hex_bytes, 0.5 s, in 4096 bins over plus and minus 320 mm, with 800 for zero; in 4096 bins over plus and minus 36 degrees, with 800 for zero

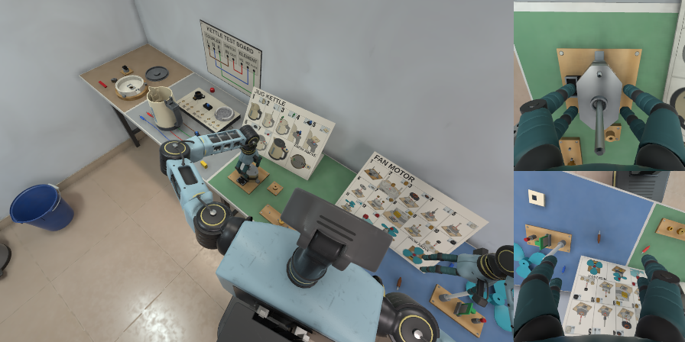R 574 750 151, -2 100 9, -89 -6 44, 112, tips 19 -66 131, 19 66 131, -19 66 131, -19 -66 131. L -14 947 650, 0 100 0, 66 0 75, 64, tips 19 40 131, 19 -40 131, -19 -40 131, -19 39 131. Base. Camera 1020, 2 83 56, 100 -2 0

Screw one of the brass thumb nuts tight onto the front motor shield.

7DB8467D77FE81870F28C80084C8008007B48008007B480080084C8008047FD76E8008008005A58007F58008008068008008068008007FA800800800800
